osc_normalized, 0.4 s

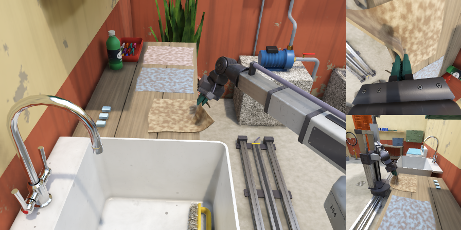R 491 -546 879, 47 -1 -88, 88 -2 47, 3. Base. Camera 550 457 1559, 4 -80 -60, -100 -5 0

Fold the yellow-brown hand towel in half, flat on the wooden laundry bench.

[0.107, 0.001, -0.095, -0.001, 0.435, 0.007, 1.00, 0.000, 0.000, 0.000]
